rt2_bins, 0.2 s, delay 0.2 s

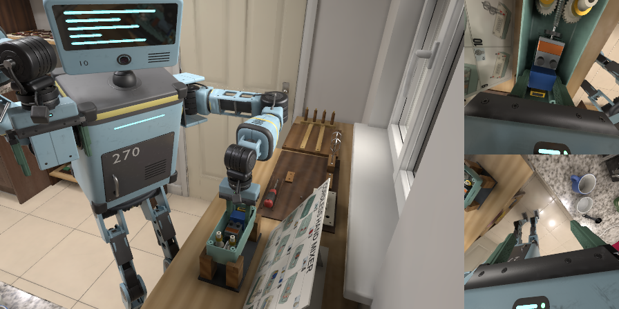R 329 -281 416, 0 0 -100, 0 -100 0, 110. L 461 125 117, 0 1 -100, -88 -48 0, 45. Base. Camera 990 -383 760, -64 58 -50, 66 75 2

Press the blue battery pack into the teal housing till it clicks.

0 128 128 128 128 128 128 0 128 128 128 128 128 128 173 128 128 128
